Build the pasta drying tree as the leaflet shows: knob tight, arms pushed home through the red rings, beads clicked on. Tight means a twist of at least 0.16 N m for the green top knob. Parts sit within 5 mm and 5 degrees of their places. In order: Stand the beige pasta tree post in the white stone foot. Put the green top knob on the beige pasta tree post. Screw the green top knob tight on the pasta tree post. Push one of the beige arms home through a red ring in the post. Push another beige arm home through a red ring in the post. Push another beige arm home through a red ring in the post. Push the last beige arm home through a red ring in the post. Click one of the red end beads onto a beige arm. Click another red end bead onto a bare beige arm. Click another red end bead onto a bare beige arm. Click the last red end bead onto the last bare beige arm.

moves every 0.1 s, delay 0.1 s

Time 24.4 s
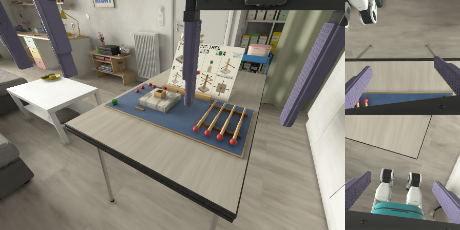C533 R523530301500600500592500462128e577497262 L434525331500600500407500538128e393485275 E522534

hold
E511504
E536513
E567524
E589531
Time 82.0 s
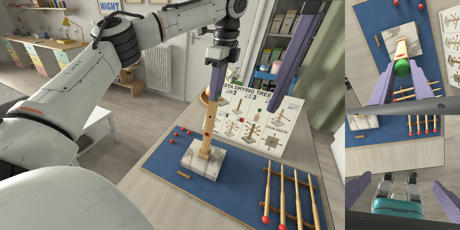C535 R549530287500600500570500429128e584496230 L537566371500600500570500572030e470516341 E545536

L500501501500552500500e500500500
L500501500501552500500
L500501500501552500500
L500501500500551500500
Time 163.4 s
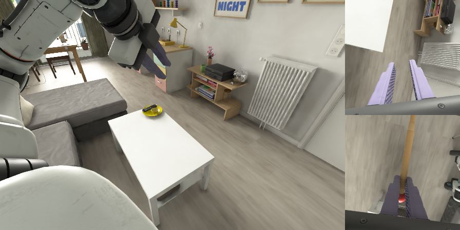C535 R614581283506600502423506437012e610524207 L494538362535571561535430562030e405528329 E545536

hold
hold
hold
hold
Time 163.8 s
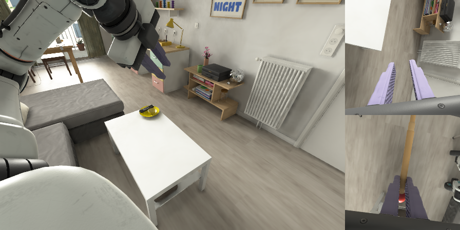C535 R614580283506600502423506437012e611524207 L494538362535571561534430562030e407529330 E545536

R500500501
hold
hold
E499500
E490500
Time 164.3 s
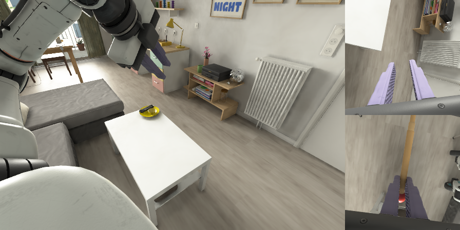C535 R614580283506600502423506437012e610524207 L494538362535571561534429562030e406529330 E545536

E469500
E441500
E412500
E385500
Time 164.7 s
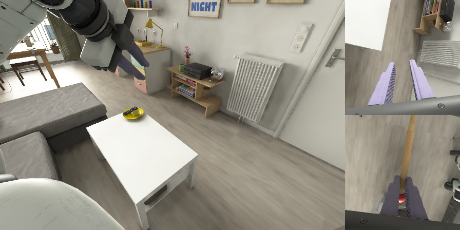C535 R604580301506600503434506425012e613524225 L473538359525571566524429567030e391529314 E536536

E364500
E349500
E341500
E341500
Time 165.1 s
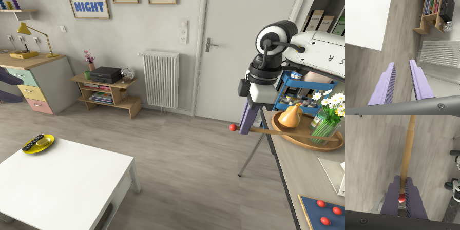C535 R545580348503600506488506401012e595524290 L404538321483571568482429569030e363529238 E501536

E349500
E365500
E388500
E416500
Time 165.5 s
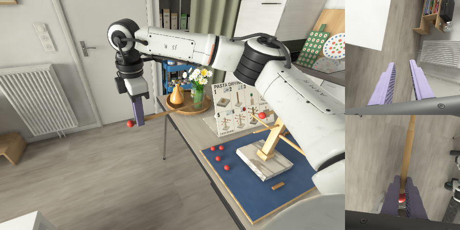C535 R464580352499600507551506414012e538524336 L368538245445571544444429543030e386529153 E464536

E448500
hold
hold
hold
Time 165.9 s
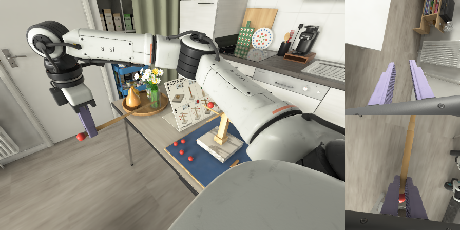C535 R436580340497600506569506428012e513524342 L368538214436571530435429529030e406529129 E450536

hold
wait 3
B503500496
B511500487
B522499475
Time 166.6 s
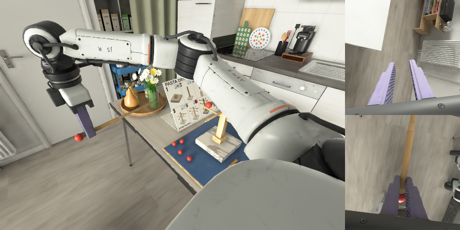C535 R436580340497600506570506428012e512524343 L368538213436571530435429529030e407529129 E450536

L498501503 B533499463
R500502503 B542498452
L499501502 B550498443
L500500502 B556497436
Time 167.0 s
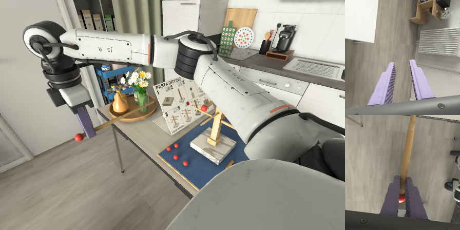C535 R436580340497600506569507428012e512524343 L368538213436571530435429529030e407529129 E450536

B560496431
B563496427
R501500501 B565496425
B564495426
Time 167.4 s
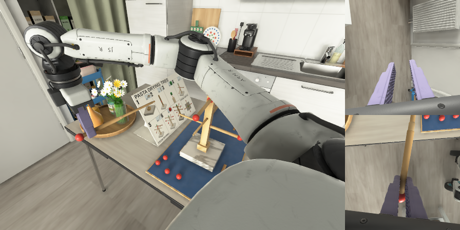C535 R436580340497600506570506428012e512524343 L368538213436571530435430529030e407528129 E450536

B562495429
B558496433
B553497439
B546498447
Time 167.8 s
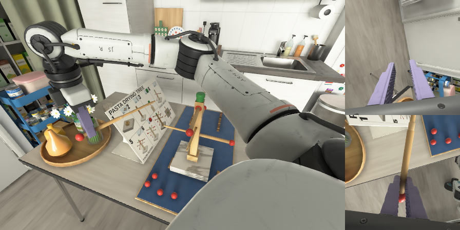C535 R436580340497600506570506428012e513524342 L368538213436571529435430529030e407528129 E450536

B537498456
B528499467
R501499498 L502499498 B519500479
B508500491
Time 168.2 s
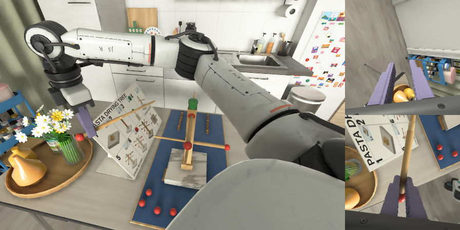C535 R436581340497600506570506428012e513524342 L368538213436571529435430529030e407528128 E450536

R499499498 L501500497
hold
hold
hold
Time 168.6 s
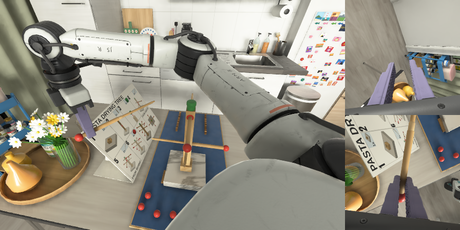C535 R436580340497600506570506428012e511524343 L368538213436571529435429529030e407529129 E450536

hold
hold
R502499505500504500500
R503498512499510500500
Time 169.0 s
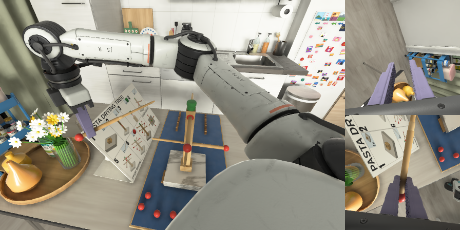C535 R436580340497600506570506428012e512524342 L368538213436571530435429529030e407529129 E450536

R506497521498518500500
R508498528497524500500
R508501533498528499500
R507505534498530499500
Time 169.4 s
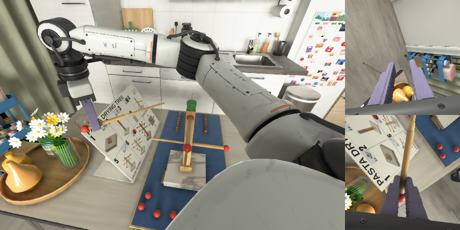C535 R438579349498600503549504413012e513524343 L368538213436571530435429529030e407529129 E450536

R506510532499530500500
R505513529499530500500
R507514523499526500500
R508513517500520500500
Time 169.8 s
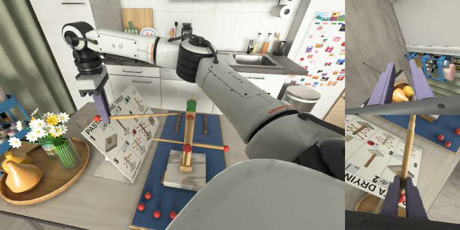C535 R441583363500600500504500400012e513526343 L368538213436571530435429529030e407529128 E450536

R509508510501512500500
R508503503500505500500
hold
R501500499
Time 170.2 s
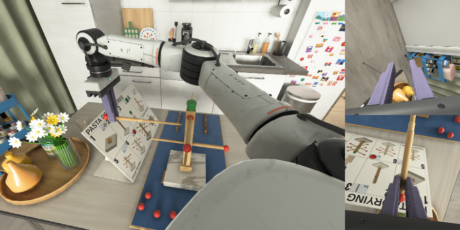C535 R445587368500600500483500401012e516528345 L368538213436571530435429529030e407529128 E450536

hold
hold
hold
R502500500
R504499499500500499500
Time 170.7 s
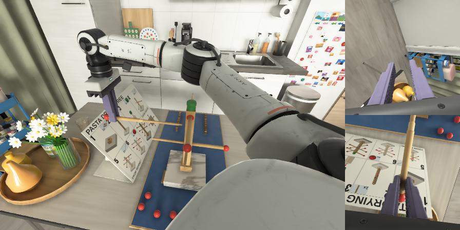C535 R445587367500600500483500401012e516528345 L368538213436571530435429529030e407529128 E450536

R505499499
R505499499
R505500499
R505500499
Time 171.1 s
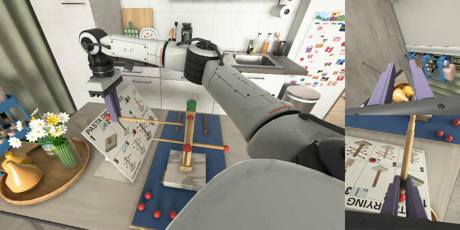C535 R447587367501600500483500401012e518528345 L368538213436571530435429529030e407529128 E450536

R505500499
R505500499
R505500499
R505499499
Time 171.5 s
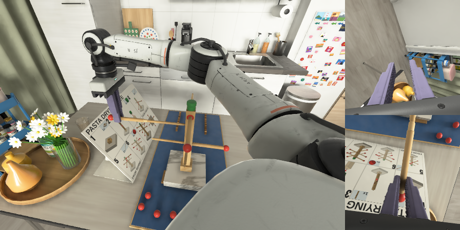C535 R450587367501600500483500401012e520528346 L368538213436571530435429529030e407529128 E450536

R505499499
R505500499
hold
hold
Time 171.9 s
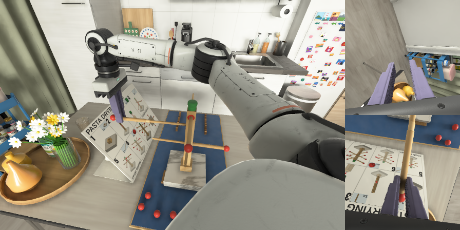C535 R452587366501600500483500401012e523528347 L368538213436571530435429529030e407529128 E450536

hold
R504500499
R510500499
R517500498
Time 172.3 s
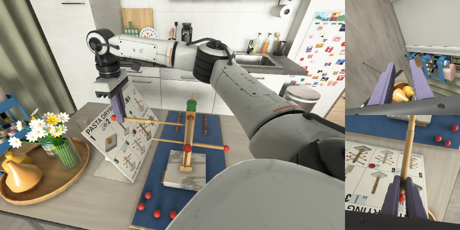C535 R453587366501600500483500401012e524528347 L368538213436571530435430529030e407529128 E450536

R524500496
R528499495
R528499495
R528500495
